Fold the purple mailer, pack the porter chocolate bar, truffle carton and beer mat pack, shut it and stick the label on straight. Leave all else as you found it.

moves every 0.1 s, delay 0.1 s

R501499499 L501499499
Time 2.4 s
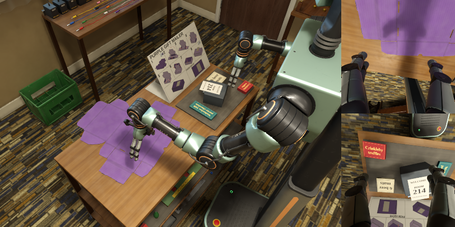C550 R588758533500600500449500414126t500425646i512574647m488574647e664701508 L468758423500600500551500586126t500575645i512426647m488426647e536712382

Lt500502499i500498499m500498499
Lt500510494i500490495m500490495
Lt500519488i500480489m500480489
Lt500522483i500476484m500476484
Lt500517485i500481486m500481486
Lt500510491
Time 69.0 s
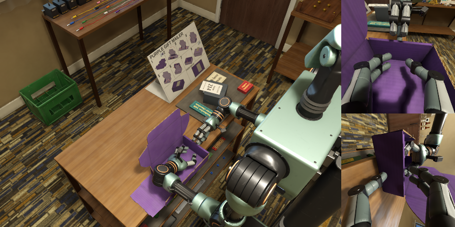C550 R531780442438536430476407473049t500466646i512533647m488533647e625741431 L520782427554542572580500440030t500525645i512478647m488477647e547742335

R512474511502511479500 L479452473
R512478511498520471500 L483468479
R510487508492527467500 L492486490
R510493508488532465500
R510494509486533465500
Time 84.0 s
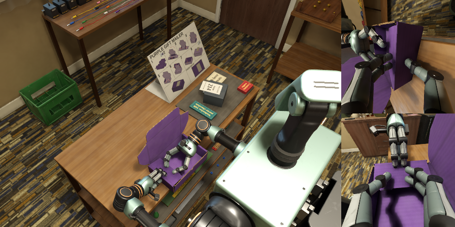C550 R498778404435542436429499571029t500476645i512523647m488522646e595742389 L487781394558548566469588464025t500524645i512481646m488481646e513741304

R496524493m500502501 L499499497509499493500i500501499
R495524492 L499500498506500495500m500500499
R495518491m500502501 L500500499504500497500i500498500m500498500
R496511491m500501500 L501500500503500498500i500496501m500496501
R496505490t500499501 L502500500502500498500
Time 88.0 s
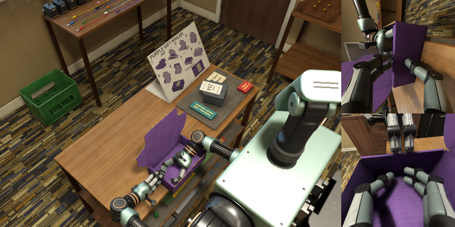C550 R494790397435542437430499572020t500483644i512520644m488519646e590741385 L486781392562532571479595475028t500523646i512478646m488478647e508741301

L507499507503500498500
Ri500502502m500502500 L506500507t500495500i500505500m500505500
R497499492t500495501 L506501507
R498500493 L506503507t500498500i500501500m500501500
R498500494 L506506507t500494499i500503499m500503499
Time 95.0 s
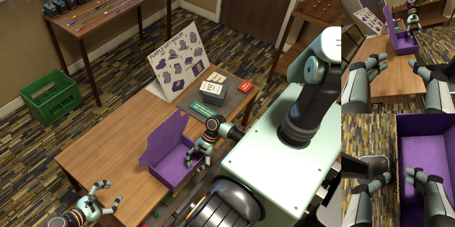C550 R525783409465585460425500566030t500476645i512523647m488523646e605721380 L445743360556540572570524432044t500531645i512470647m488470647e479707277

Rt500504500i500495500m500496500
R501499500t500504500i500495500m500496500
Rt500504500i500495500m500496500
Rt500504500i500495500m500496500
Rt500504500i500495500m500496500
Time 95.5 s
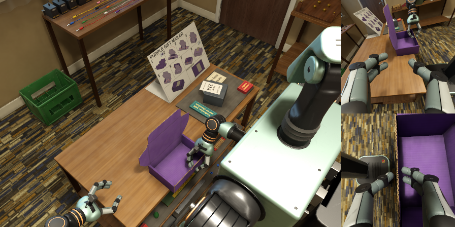C550 R525783409465585460425500566016t500482645i512515647m488517646e605721380 L445743360556540572570524432044t500531645i512470647m488470647e479707277

Rt500504500i500495500m500496500
Rt500504500i500495500m500496500
Rt500504501i500495500m500496501
Rt500504501i500495500m500496501
Rt500504500i500496500m500495500
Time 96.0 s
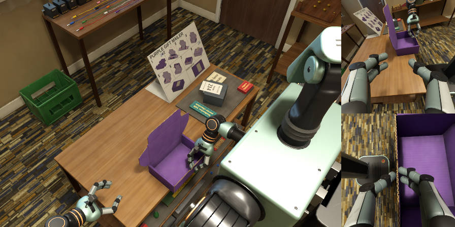C550 R525783409465585460425500566004t500488646i512508647m488511647e605721380 L445743360556540572570524432044t500531645i512470647m488470647e479707277

Rt500506500i500499500m500494500
Rt500505498i500495498m500496498
Rt500512494i500489495m500492496
Rt500519489i500483491m500486492
R500499510t500520488i500482490m500485492
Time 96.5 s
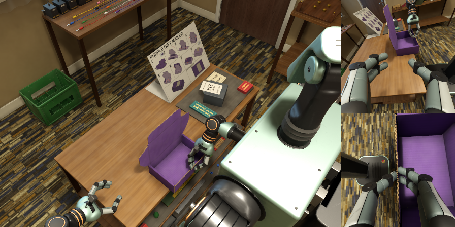C550 R525783409465585460425500566000t500491646i512507647m488507646e605721380 L445743360556540572570524432044t500531645i512470647m488470647e479707277

R498499529500499500500t500520489i500482491m500485493
R497498543
R497499549500499500500
R497500547
R497499546500499500500
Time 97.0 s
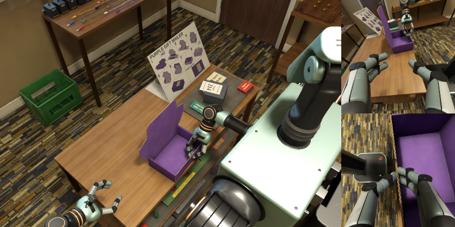C550 R524783427466585459424500565000t500492645i512505646m488507646e602720395 L445743360556541572570524433044t500531645i512470647m488470647e479707277

R498499533
R500499517
hold
hold
hold
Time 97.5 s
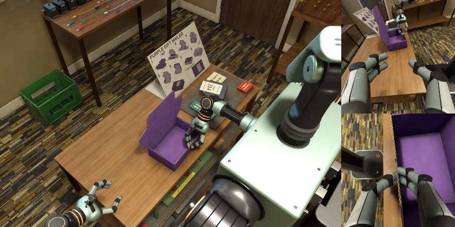C550 R523783438466585459423500564000t500492645i512505646m488507646e598718407 L445743360556541572570524432044t500531645i512470647m488470647e479707277

hold
R500498500t500515492i500487494m500488494
R500494500t500505497i500495498m500496498
R501483499t500499500i500501500m500501500
R503472500500499500500t500498500i500502500m500502500
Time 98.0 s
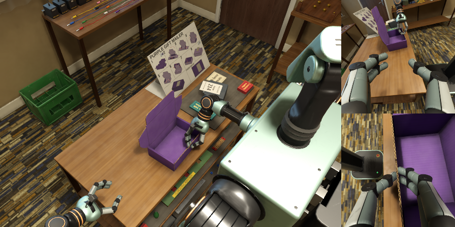C550 R523781438466585459423500564000t500491645i512506647m488507646e598718407 L445743360556541572570524432044t500531645i512470647m488470647e479707277

R507464506502495500500t500497500i500503500m500504500
R514464514505490500500t500496500i500503499m500504500
R528477528509479501500t500488500i500514499m500512500
R540493541513469501500t500481500i500520499m500519500
R547501548515464500500t500476500i500526500m500525500
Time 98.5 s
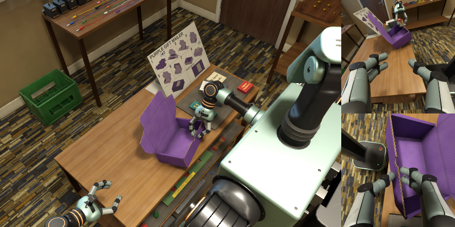C550 R531767446474589461411494546017t500482645i512516646m488516646e603716412 L445743360556540572570524432044t500531645i512470647m488470647e479707277

R548503549515464500500
R550503548516463500500
R549502547517463500500i500504500
R549502547517463500500
R549503547516463500500
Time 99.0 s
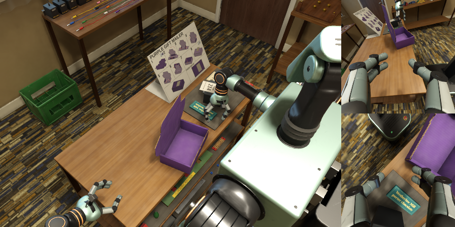C550 R556769471495597478402490481059t500461645i512538646m488537646e612709425 L445743360556541572570524432044t500531645i512470647m488470647e479707277

R549503547516463500500
R546503544515465500500
R529501527510478500500
R512499510505491500500
hold
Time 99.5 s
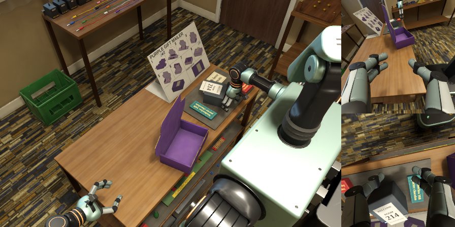C550 R577771492500600499425500434060t500461645i512538646m488538646e625701430 L445743360556541572570524432044t500531645i512470647m488470647e479707277

hold
hold
hold
hold
R500500498
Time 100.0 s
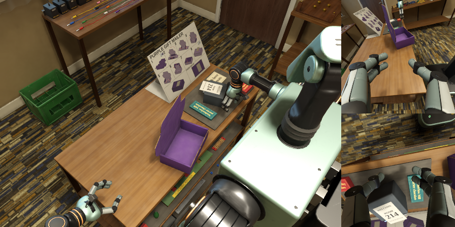C550 R576771491501600500425501433060t500461645i512538646m488538646e626701430 L445743360556541572570524432044t500531645i512470647m488470647e479707277

R500499498
hold
hold
hold
B503500505
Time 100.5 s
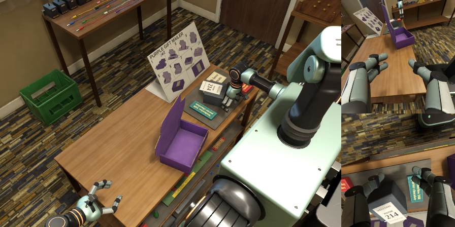C550 R576771491501600500425501433060t500461645i512538646m488538646e626701430 L445743360556541572570524432044t500531645i512470647m488470647e479707277

B510501520
B518502537
B522503546
B521502543
B514502528
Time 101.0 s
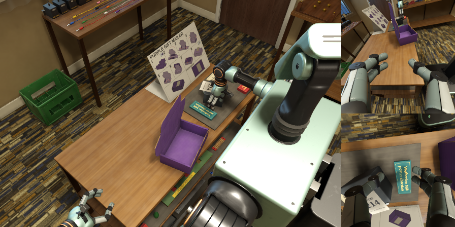C550 R554771495500600500433500426060t500461645i512538646m488538646e612701438 L436743351548541578576524440044t500531645i512470647m488470647e479707273

hold
R507498497500500501500
hold
hold
hold
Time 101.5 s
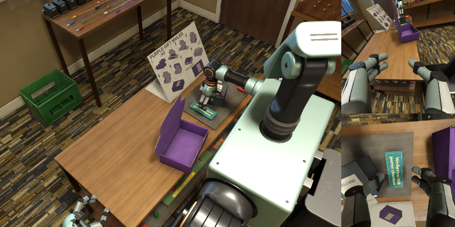C550 R547770495500600500435500424060t500461645i512538646m488538646e604701442 L435742347545541579578525443044t500531645i512470647m488470647e480707269

hold
hold
hold
hold
hold
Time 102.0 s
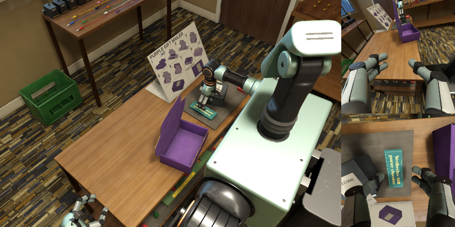C550 R546771495501600500435500424060t500461645i512538646m488538646e604701441 L433743348546541579578524443044t500531645i512470647m488470647e479707270

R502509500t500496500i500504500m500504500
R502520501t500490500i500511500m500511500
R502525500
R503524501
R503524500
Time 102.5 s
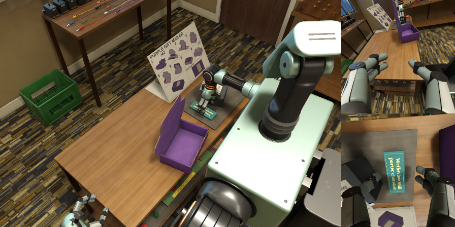C550 R547779496500600500435500424078t500452645i512547647m488547646e601703440 L434743348546541579578524443044t500531645i512470647m488470647e479707270

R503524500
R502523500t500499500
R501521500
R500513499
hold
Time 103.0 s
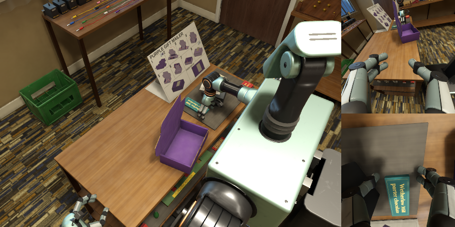C550 R548791496500600499435500424081t500451645i512548646m488548646e595706438 L434743348546541579578524443044t500531645i512470647m488470647e479707270

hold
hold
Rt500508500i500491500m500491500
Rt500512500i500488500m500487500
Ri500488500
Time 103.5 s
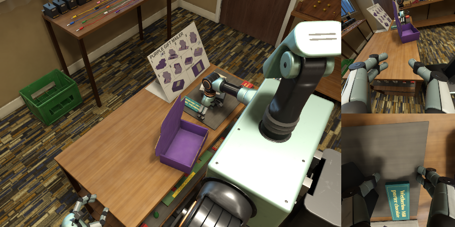C550 R547791496500600500435500424074t500455645i512546646m488545646e595707438 L434743348546541579578524443044t500531645i512470647m488470647e479707270

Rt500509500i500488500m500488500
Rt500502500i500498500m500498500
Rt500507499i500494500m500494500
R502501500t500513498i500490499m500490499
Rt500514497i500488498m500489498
